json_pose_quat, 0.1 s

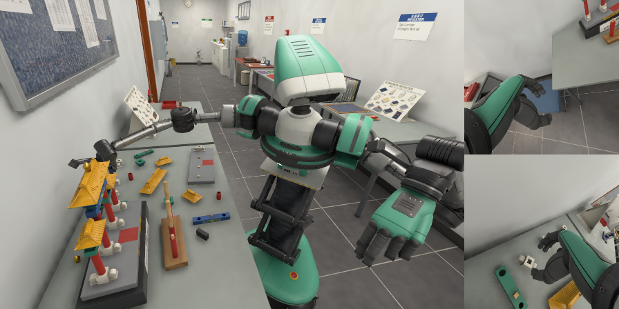R 539 -629 82, -1 0 -100, -30 -96 0, 47, tips 15 16 124, 24 78 125, 6 78 125, -10 40 66, -21 39 59. L 500 304 294, 0 0 -100, -94 33 0, 46, tips 15 -16 124, 24 -77 126, 6 -78 125, -10 -40 66, -21 -39 59. Base. Camera 905 215 672, -74 -45 -50, -54 84 3
{"right": {"position": [0.539, -0.629, 0.082], "rotation": [0.002, -0.989, 0.150, 0.004], "gripper": 0.047, "thumb": [0.015, 0.016, 0.124], "index": [0.024, 0.078, 0.125], "middle": [0.006, 0.078, 0.125], "ring": [-0.010, 0.040, 0.066], "little": [-0.021, 0.039, 0.059]}, "left": {"position": [0.500, 0.304, 0.294], "rotation": [0.001, -0.577, 0.817, 0.001], "gripper": 0.046, "thumb": [0.015, -0.016, 0.124], "index": [0.024, -0.077, 0.126], "middle": [0.006, -0.078, 0.125], "ring": [-0.010, -0.040, 0.066], "little": [-0.021, -0.039, 0.059]}, "base": [0.000, 0.000, 0.000]}

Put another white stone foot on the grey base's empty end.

{"right": {"position": [0.540, -0.629, 0.062], "rotation": [0.001, -0.989, 0.148, 0.003], "thumb": [0.015, 0.015, 0.124], "middle": [0.006, 0.077, 0.125], "ring": [-0.010, 0.041, 0.066]}, "left": {"position": [0.499, 0.304, 0.295], "gripper": 0.047}, "base": [0.000, 0.000, 0.001]}
